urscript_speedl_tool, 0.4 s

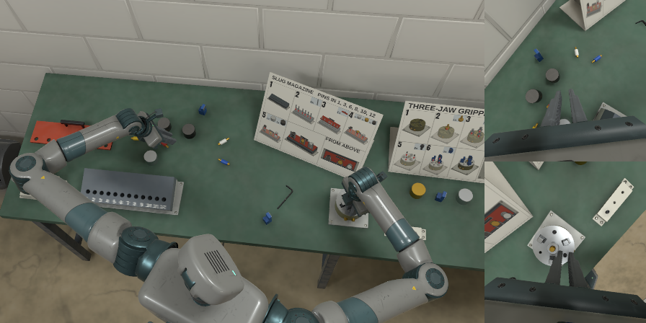R 287 1757 611, 0 100 0, 36 -1 -93, 15. L -354 1725 890, 36 91 22, 53 0 -85, 19. Base. Camera 1846, -5 91 42, 100 5 0

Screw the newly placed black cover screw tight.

speedl(in_tool([0.000, -0.001, -0.005, -0.01, -0.01, -1.93]), a=5) # right
rq_move(226) # right
speedl(in_tool([0.000, 0.000, 0.000, 0.00, 0.00, 0.00]), a=5) # left
rq_move(217) # left
set_base([0.000, 0.000, 0.000])
